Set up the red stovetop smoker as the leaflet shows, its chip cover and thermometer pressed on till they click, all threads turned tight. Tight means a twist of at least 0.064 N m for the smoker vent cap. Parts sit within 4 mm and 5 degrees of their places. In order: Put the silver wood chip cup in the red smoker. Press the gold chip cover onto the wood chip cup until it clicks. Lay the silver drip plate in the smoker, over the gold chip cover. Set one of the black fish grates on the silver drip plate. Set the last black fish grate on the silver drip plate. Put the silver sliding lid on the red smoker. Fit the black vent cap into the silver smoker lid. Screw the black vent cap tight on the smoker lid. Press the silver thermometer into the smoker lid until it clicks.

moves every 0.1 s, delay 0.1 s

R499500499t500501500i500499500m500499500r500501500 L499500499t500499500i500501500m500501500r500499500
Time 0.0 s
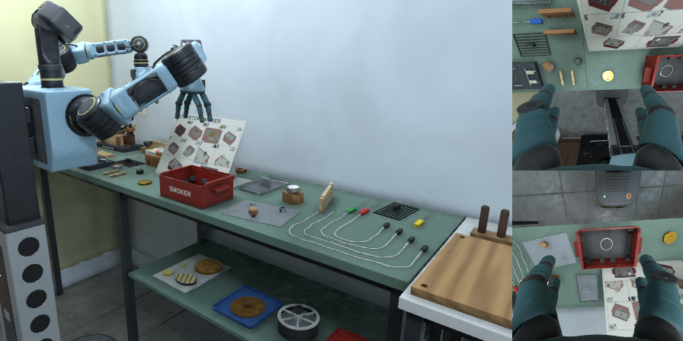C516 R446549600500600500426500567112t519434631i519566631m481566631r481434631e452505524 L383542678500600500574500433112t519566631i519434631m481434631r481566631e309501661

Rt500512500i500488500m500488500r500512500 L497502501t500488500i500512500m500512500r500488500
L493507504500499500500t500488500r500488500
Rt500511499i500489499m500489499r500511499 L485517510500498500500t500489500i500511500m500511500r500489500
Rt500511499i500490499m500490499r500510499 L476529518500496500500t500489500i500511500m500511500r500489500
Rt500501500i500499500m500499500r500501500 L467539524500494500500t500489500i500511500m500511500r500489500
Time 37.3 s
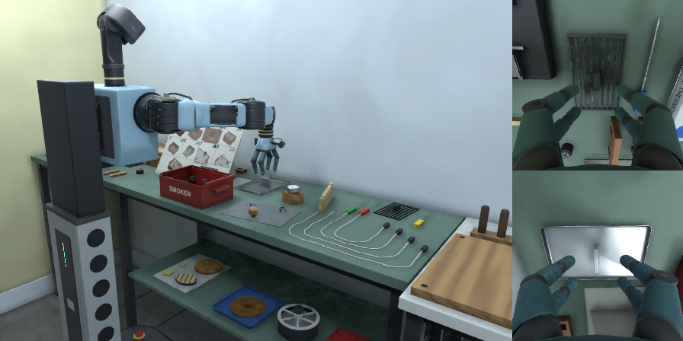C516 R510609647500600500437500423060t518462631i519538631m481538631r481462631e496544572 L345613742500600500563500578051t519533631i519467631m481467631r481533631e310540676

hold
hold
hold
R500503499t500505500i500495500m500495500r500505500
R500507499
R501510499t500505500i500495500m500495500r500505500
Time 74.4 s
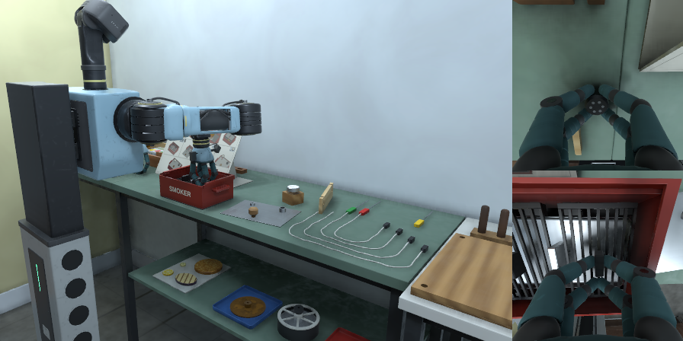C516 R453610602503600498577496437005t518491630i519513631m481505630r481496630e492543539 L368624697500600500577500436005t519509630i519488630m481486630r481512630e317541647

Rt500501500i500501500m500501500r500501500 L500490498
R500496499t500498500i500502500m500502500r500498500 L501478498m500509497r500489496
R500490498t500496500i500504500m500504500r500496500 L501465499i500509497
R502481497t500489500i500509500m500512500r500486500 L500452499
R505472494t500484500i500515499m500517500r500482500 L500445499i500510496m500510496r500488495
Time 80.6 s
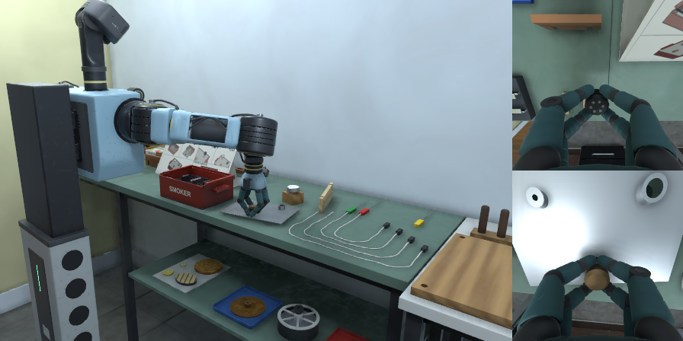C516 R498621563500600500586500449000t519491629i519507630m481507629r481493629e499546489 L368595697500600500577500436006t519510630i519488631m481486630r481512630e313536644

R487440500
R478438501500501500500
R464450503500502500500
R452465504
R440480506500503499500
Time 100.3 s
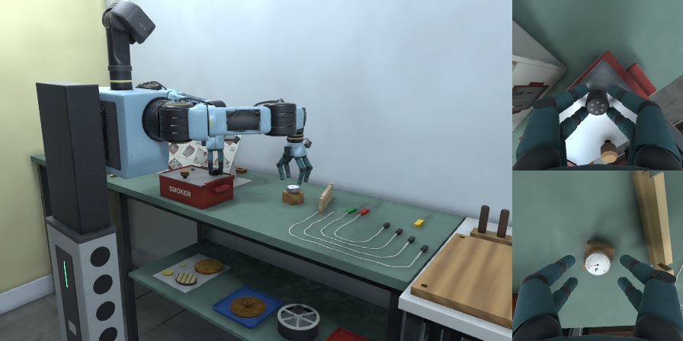C516 R535604602500600501573500432060t519462631i519538631m481538631r481462631e515541528 L463600612500600500531500405025t519521631i519479631m481480631r481521631e396535649

L498500500500426500500
L498499500501426500500
L499499500501426500500
L499499499500426500500
L499500499500426500500
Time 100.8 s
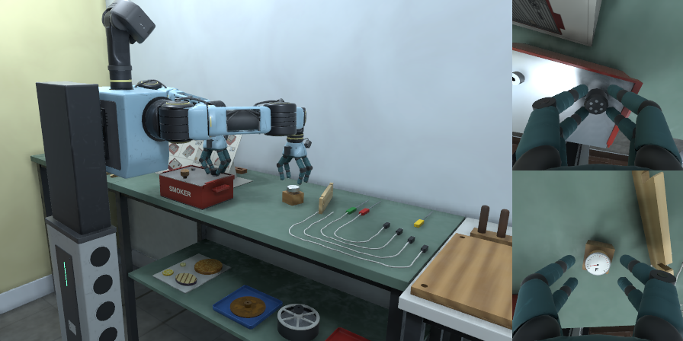C516 R535604602500600501573500432060t519462631i519538631m481538631r481462631e515541528 L463600612500600500595500468025t519521631i519479631m481480631r481521631e396533649

L499500500500426500500
L499500500500426500500
L499499500500426500500e500494499
L499499499500426500500
L499499499500426500500
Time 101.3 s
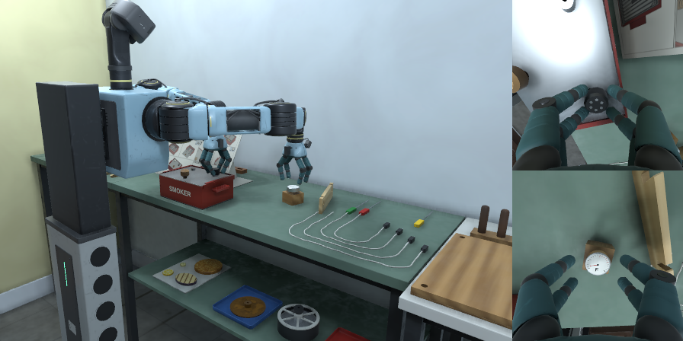C516 R535604602500600501573500432060t519462631i519538631m481538631r481462631e515541528 L463600612500600500569500573025t519521631i519479631m481480631r481521631e397531648

L498500500500425500500
L498500500500425500500
L498500500500426500500
L499499500500426499500
L499499500500438499500
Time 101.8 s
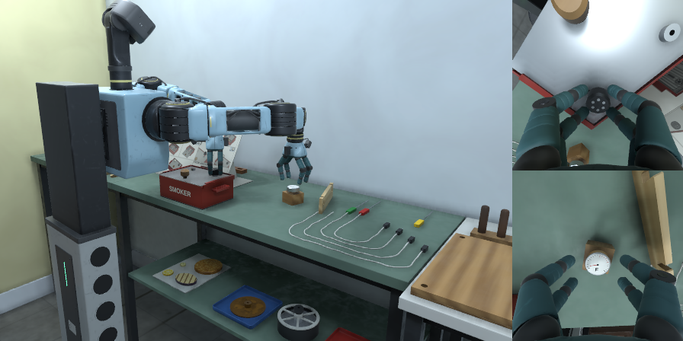C516 R535604602500600501573500432060t519462631i519538631m481538631r481462631e515541528 L463600612500600500482500598025t519521631i519479631m481480631r481521631e397530648

L499499500500460500500
hold
hold
hold
hold
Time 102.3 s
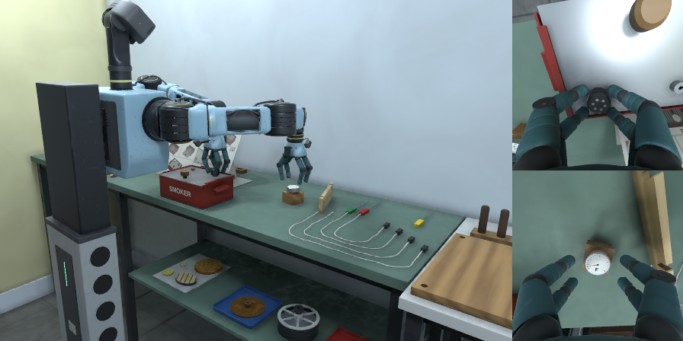C516 R535604602500600501573500432060t519462631i519538631m481538631r481462631e515541528 L463600612500600500433500574025t519521631i519479631m481480631r481521631e397529648

L498500499500501499500t500496500i500504500m500505500r500496500
L498500499500503499500
L499500500500504500500t500496500i500504500m500505500r500496500
L499499500500510500500t500501500i500504500m500505500r500496500e501498499
L499499500500529500500i500504500m500505500r500496500
L499499499500551500500i500504500m500505500r500496500
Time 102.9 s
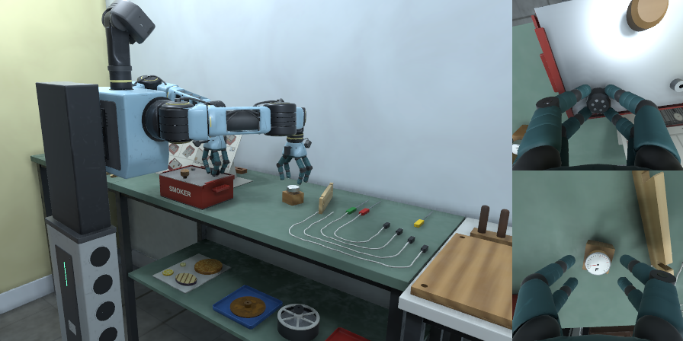C516 R535604602500600501573500432060t519462631i519538631m481538631r481462631e515541528 L463600612500600500438500578018t519518631i519484631m481486631r481516631e397529648

L499500499500568500500i500499500m500505500r500496500
L499500500500576500500i500499500m500506500r500501500
L499500500500579500500t500496499i500506498m500505498r500495498
L499500500500579500500t500492497i500513495m500510494r500489495
L498500500501579500500t500489496i500518492m500514492r500484493
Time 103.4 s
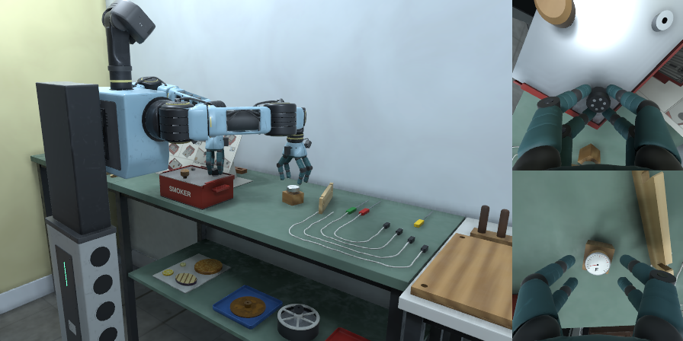C516 R535604602500600501573500432060t519462631i519538631m481538631r481462631e515541528 L463600612500600500517500599019t519519631i519484631m481492631r481514631e397531648

L499499500501579499500i500518493m500513493r500488495
L499499501500580499500i500518493r500490496e499503501
L499499501500580499500i500517493r500491496
L500499501500580500500
L500499501500579500500
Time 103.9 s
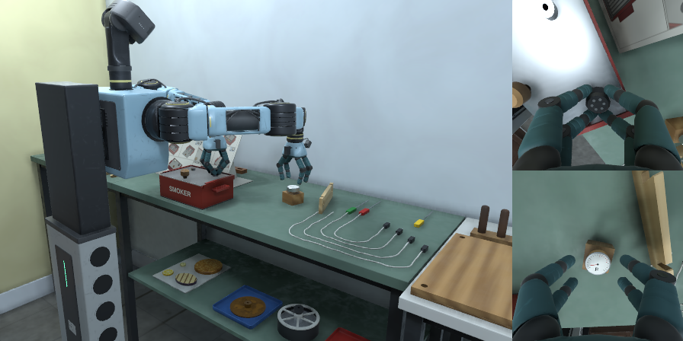C516 R534604602500600501573500432060t519462631i519538631m481538631r481462631e515541528 L462601612500600500598500518015t519516630i519485631m481493630r481508629e396533649

L501499501500579500500
L501499501500579499500
L502499501500580499500
L502499501500580499500
L502499501500580499500i500518492m500511494e500500500
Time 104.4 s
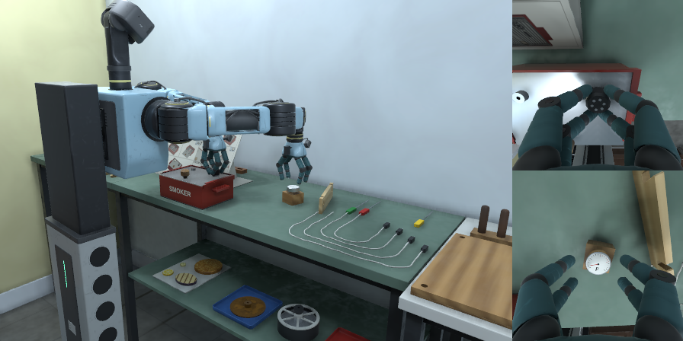C516 R534604602500600501573500432060t519462631i519538631m481538631r481462631e515541528 L462601612500600500560500420014t519516630i519485631m481493630r481509629e396535649

L501498500500579499500
L501498500500579500500
L501498499500579500500
L501498499500579500500
L501498498500579500500
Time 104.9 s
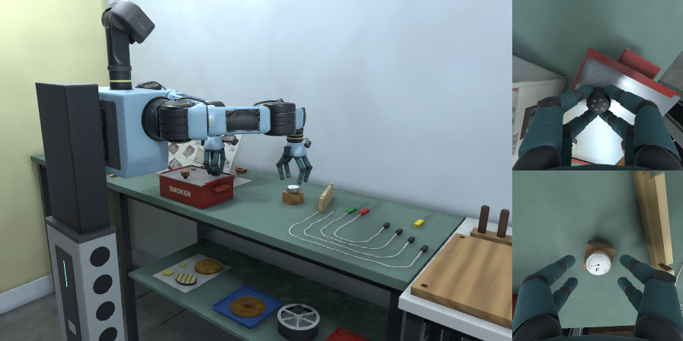C516 R534604603500600500573500432060t519462631i519538631m481538631r481462631e515541528 L462601613500600500465500406014t519516630i519486630m481494629r481509629e396536649

L501498498500580500500
L500498497500580500500
L500498497500580500500m500510496
L499499498500575500500
L499499498500555500500
